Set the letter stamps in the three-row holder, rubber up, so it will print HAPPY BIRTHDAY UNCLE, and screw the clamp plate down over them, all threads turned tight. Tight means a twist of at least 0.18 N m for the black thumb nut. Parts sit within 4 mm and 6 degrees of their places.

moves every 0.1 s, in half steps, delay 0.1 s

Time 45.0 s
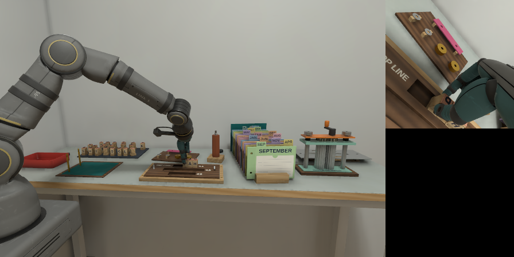C510 R490563433501600502513498599006t513525604i513551606m505537554e425481379

Rt500504499i500496499
Rt500501500i499501500m500499501
Rt500499500i499501500
Rt500499500i500502500
Rt500498500i500502500
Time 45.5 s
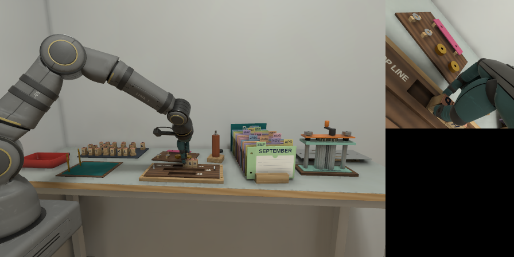C510 R490563433502600502513498599008t513524604i513553606m505537554e425481379

R500500500t500497500i500503500
Rt500498500i500503500
Rt501500500m500500504
Rt500501500
hold
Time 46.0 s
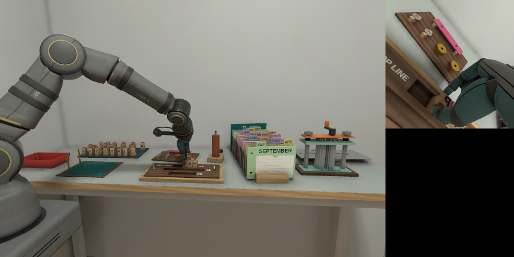C510 R490563433502600502513498599012t513522604i513557606m505536556e425481379

R500498500m500500502
Rm500500502
R498482502
R491458507500498500500m500500502
R472446524498490498500m500500502
R443454546498480494500m500500502
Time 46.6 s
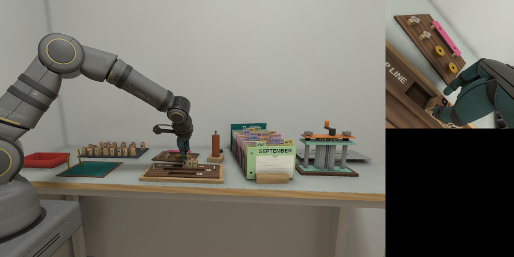C510 R490560433501600502513497599012t513522604i513557606m505536560e424480378

R417474566499470492500m500500502
R404490575499462490500
R402498579499456490500
R402500579501452488500
R400500579503448488500
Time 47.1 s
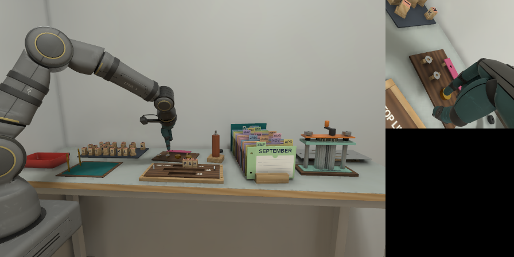C510 R472554447508600502488499599012t513522604i513557606m505536562e417476379

R400500577505446486500
R402500577505444486500e486508529
R402500577507444486500
R402500579507444488500
R402500577509444489500
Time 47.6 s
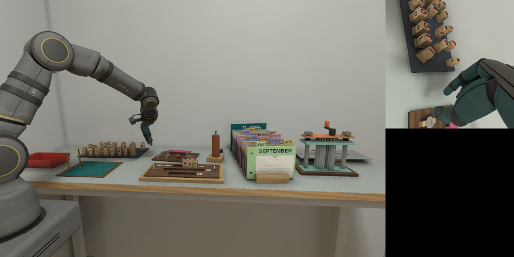C510 R450554466516598511447499585012t513522604i513557606m505536562e413477384

R404500577509446491500
R404500577509450491500
R404500577509454493500
R402500577508458495500
R413506568508464497500
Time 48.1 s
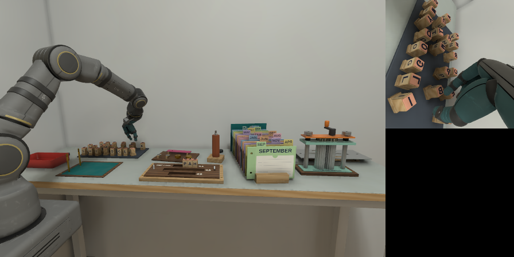C510 R427554484517596524417501556012t513522604i513557606m505536562e412483394

R430516555508474497500
R455520537506484498500
R479512519
R494504506
hold
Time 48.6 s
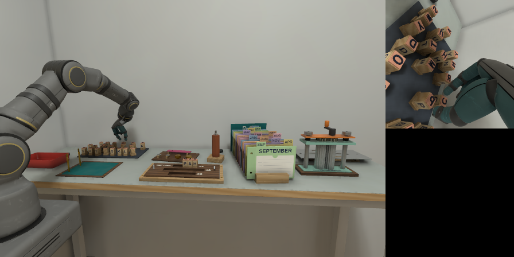C510 R412557496513594531408500539012t513522604i513557606m505536562e410490402

R502500498500500500500
hold
R502508500t500498500i500501499
R502522500
R502534500i500501500
R502536500
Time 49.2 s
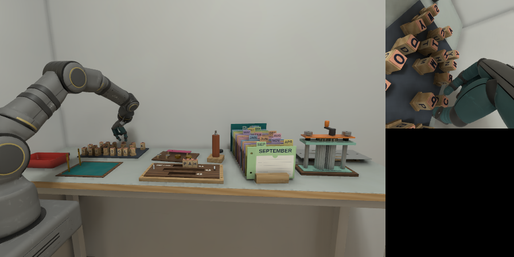C510 R412558496513594531408500539013t513521604i513557605m505536562e410490402

R500528500
hold
R500504498
hold
hold
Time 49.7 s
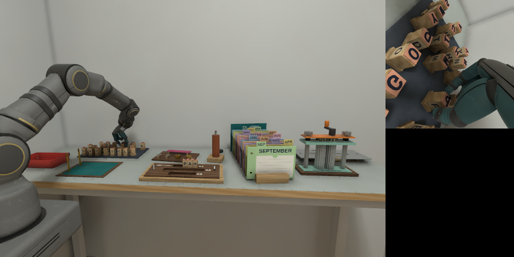C510 R412564496513594531408500539014t512520604i513558606m505536562e411492403

hold
Rt500505500i500495500
hold
Rt500505500i500494500
Rt500505500i500494500
Rt500501500i500498500
Rt501504499i501495498m500500499
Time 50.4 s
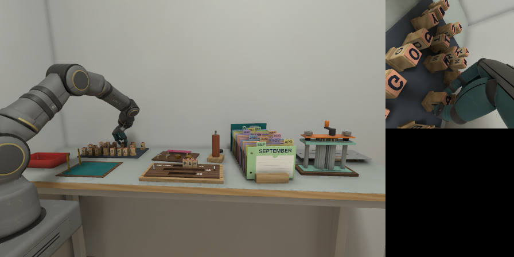C510 R412564496513594531408500539007t513525605i513553606m505536562e411492403

Rt501507498i501492497m500500497
hold
Rt501509498i501492498m500500497
Rm500500497
hold
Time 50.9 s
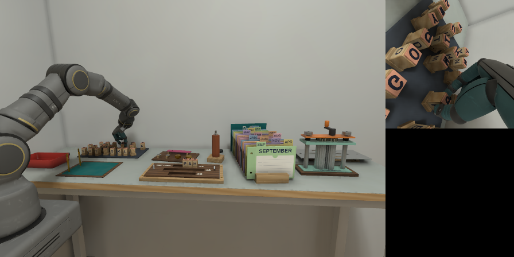C510 R412564496513594531408500539006t513525605i513552605m505536559e411492403

Rt500508498m500500497
hold
hold
R502470498m500500498
R508444495
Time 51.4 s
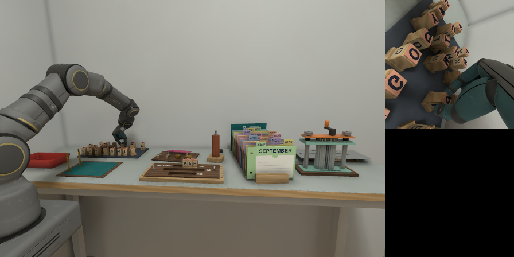C510 R412564496513594531408500539006t512526605i513552606m506537556e411492403

R532434472500510500500
R560448448500522500500m500501499
R583468428500534500500
R590486420500540500500
R594498418498546500500e492456441
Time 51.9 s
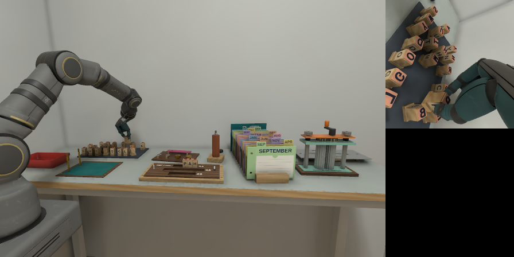C510 R422553488517594530413500549006t512526605i513552606m506537554e411483394

R594500416498550500500e490462445
R594500418500552500500e488468447
R594500418500554500500
R594500418500556500500
R596500419498558500500
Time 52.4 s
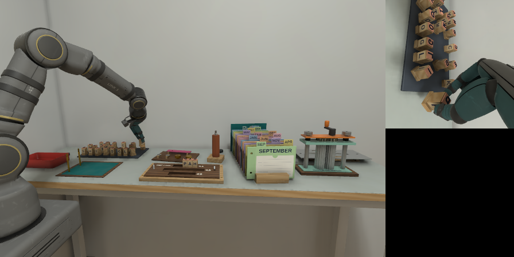C510 R444552469527594521439500579006t512526605i513552606m506538554e410474381

R596500419498558500500
R596498419498556500500
R594498418500552500500
R596500419502550500500
R594506418508546501500
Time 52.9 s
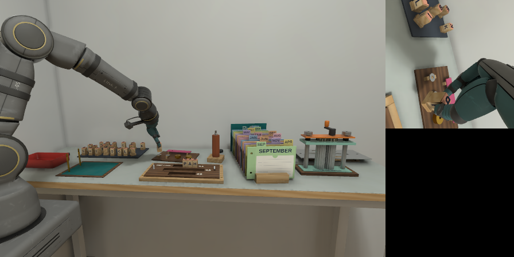C510 R466552449533594507480500598006t512526605i513552606m506538554e408471373

R590514422516540499500
R566532441524532500500
R541548463526522498500
R517540483518512497500
R506520494
